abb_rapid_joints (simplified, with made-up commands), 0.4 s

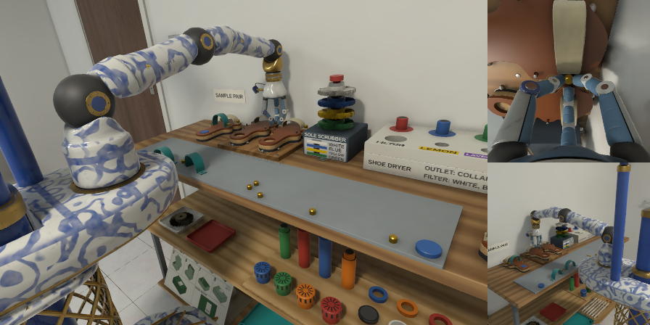R joints -5 71 -14 34 13 76 26, 712 6 65, 0 0 -100, 87 -49 1, 13, tips 0 -15 147, 13 8 147, -12 7 147. Torso joints 541. Base. Camera -159 -640 370, 66 64 -40, 66 -74 -10
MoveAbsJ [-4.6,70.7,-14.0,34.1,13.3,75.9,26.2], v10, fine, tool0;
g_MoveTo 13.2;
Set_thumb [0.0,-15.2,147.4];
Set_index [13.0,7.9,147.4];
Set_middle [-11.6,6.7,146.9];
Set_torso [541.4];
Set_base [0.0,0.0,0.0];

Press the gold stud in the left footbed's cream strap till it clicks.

MoveAbsJ [-4.9,69.8,-14.0,35.2,13.3,75.7,26.2], v20, fine, tool0;
g_MoveTo 6.1;
Set_thumb [0.0,-12.4,145.5];
Set_index [9.2,4.9,145.2];
Set_middle [-8.6,5.2,144.8];
